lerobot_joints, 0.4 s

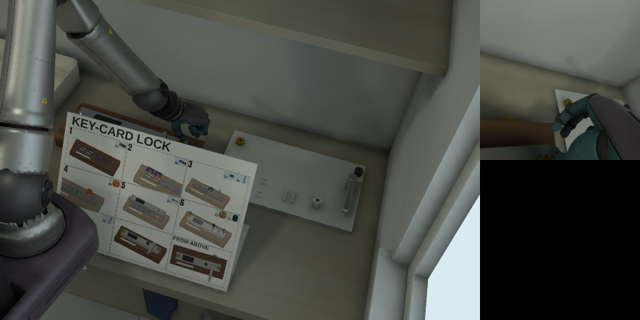R joints -22 45 -30 115 -19 -11 50, 549 -48 897, 2 0 -100, 92 -39 1, 20, tips 16 36 122, 24 71 126, 6 71 125, -10 40 66, -21 39 60. Torso joints 738. Base. Camera -358 -563 1938, 63 26 -73, 46 -88 9
{"j1.pos": -22.4, "j2.pos": 45.1, "j3.pos": -30.1, "j4.pos": 114.6, "j5.pos": -19.1, "j6.pos": -10.6, "j7.pos": 49.8, "grip.pos": 21, "thumb_x.pos": 15.6, "thumb_y.pos": 35.8, "thumb_z.pos": 122.4, "index_x.pos": 24.3, "index_y.pos": 70.9, "index_z.pos": 126.4, "middle_x.pos": 6.4, "middle_y.pos": 70.6, "middle_z.pos": 125.2, "ring_x.pos": -9.6, "ring_y.pos": 40.0, "ring_z.pos": 65.7, "little_x.pos": -21.2, "little_y.pos": 39.0, "little_z.pos": 59.9, "t1.pos": 738.5, "forward.pos": 0.0, "left.pos": 0.0, "turn_left.pos": 0.0}

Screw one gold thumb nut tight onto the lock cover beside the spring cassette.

{"j1.pos": -12.9, "j2.pos": 43.3, "j3.pos": -22.1, "j4.pos": 115.8, "j5.pos": -31.7, "j6.pos": -16.3, "j7.pos": 44.3, "grip.pos": 50, "thumb_x.pos": 18.5, "thumb_y.pos": 5.8, "thumb_z.pos": 126.0, "index_x.pos": 23.3, "index_y.pos": 69.8, "index_z.pos": 125.3, "middle_x.pos": 6.4, "middle_y.pos": 69.6, "middle_z.pos": 125.2, "ring_x.pos": -9.6, "ring_y.pos": 39.8, "ring_z.pos": 65.7, "little_x.pos": -20.6, "little_y.pos": 39.2, "little_z.pos": 59.1, "t1.pos": 737.8, "forward.pos": 0.1, "left.pos": 0.0, "turn_left.pos": 0.0}
